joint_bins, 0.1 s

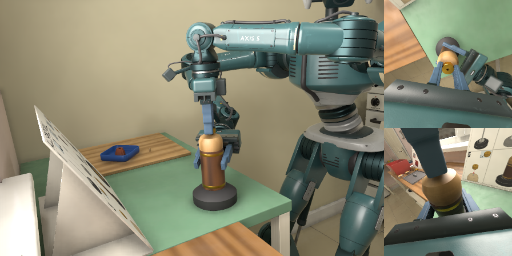R joints 89 23 -118 101 -16 -40 -65, 560 53 958, 75 61 -26, 63 -78 -1, 56. L joints 99 11 -90 64 98 -95 -167, 547 42 1043, 0 0 -100, -65 -76 0, 26. Torso joints 394. Base. Camera 966 655 1247, -50 -83 -26, -84 53 -9

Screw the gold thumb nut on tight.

127 128 128 128 128 128 128 92 128 128 128 128 128 128 128 27 128 128 128 128
